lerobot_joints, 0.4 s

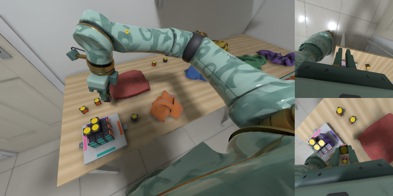R joints 103 23 -76 108 -131 110 -9, 498 -19 157, 13 21 -97, 85 -53 0, 26. L joints 91 75 -52 136 158 -140 22, 373 312 182, -1 0 -100, 100 -8 -1, 12. Torso joints 186. Base. Head -30 52. Camera 203 -37 450, 53 -31 -79, -50 -87 0
{"right_j1.pos": 103.0, "right_j2.pos": 23.2, "right_j3.pos": -76.1, "right_j4.pos": 108.2, "right_j5.pos": -130.5, "right_j6.pos": 110.0, "right_j7.pos": -9.4, "right_grip.pos": 23, "left_j1.pos": 90.7, "left_j2.pos": 74.9, "left_j3.pos": -52.5, "left_j4.pos": 136.0, "left_j5.pos": 158.5, "left_j6.pos": -139.9, "left_j7.pos": 21.5, "left_grip.pos": 11, "t1.pos": 185.9, "forward.pos": 0.0, "left.pos": 0.0, "turn_left.pos": 0.0, "pan.pos": -29.9, "tilt.pos": 52.1}

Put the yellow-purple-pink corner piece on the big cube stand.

{"right_j1.pos": 103.0, "right_j2.pos": 23.2, "right_j3.pos": -76.1, "right_j4.pos": 108.3, "right_j5.pos": -130.5, "right_j6.pos": 110.0, "right_j7.pos": -9.3, "right_grip.pos": 0, "left_j1.pos": 90.7, "left_j2.pos": 75.0, "left_j3.pos": -52.4, "left_j4.pos": 136.0, "left_j5.pos": 158.4, "left_j6.pos": -139.9, "left_j7.pos": 21.5, "left_grip.pos": 11, "t1.pos": 185.9, "forward.pos": -9.3, "left.pos": -55.4, "turn_left.pos": 12.2, "pan.pos": -29.9, "tilt.pos": 52.1}
